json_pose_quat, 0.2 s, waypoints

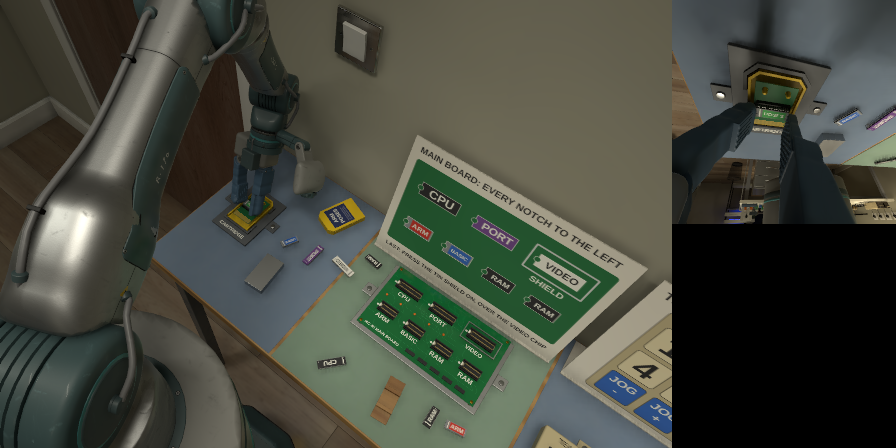R 482 180 38, -47 -12 -88, -7 -98 17, 34. Camera 62 -248 868, 49 27 -83, 56 -82 7
{"arm": {"position": [0.482, 0.180, 0.038], "rotation": [0.073, 0.967, -0.055, -0.238], "gripper": 0.034}}

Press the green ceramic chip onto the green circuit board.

{"arm": {"position": [0.480, 0.180, 0.030], "rotation": [0.075, 0.966, -0.056, -0.239], "gripper": 0.025}}
